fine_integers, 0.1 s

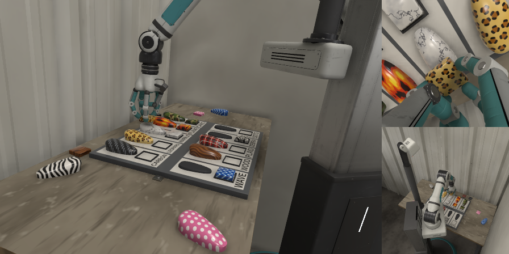R 305 552 77, 0 0 -100, 53 85 0, 46, tips 0 28 101, 32 -9 150, 19 26 146, -18 26 146, -25 -8 147. Base. Camera -587 659 330, 91 -28 -31, -26 -96 9
30460,55172,7708,8731,30167,69,4557,0,2799,10051,3160,-863,15012,1902,2634,14642,-1813,2621,14596,-2456,-846,14731,0,0,0

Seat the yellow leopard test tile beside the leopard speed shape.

24156,53868,7709,8997,30139,-1,4332,0,2822,10008,2464,-716,14818,1890,2597,14629,-1644,2357,14492,-1811,-630,14481,-14,-3,-2
